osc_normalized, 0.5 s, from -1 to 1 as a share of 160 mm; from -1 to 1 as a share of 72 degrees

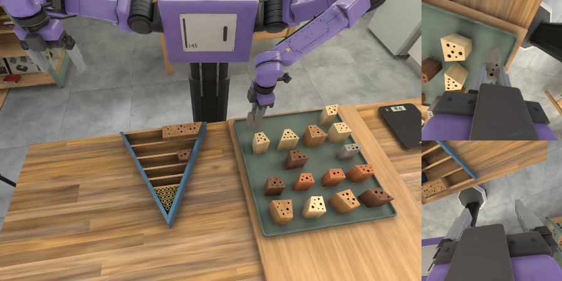R 388 -413 352, 0 0 -100, 0 -100 0, 94. L 375 178 130, 0 0 -100, -97 -25 0, 25. Base. Camera 940 9 787, -56 0 -83, 0 100 0

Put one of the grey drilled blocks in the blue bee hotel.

[0.000, 0.000, 0.000, 0.000, 0.000, 0.000, -1.00, 0.400, -0.280, 0.283, 0.001, -0.002, 0.038, 1.00, 0.000, 0.000, 0.000]
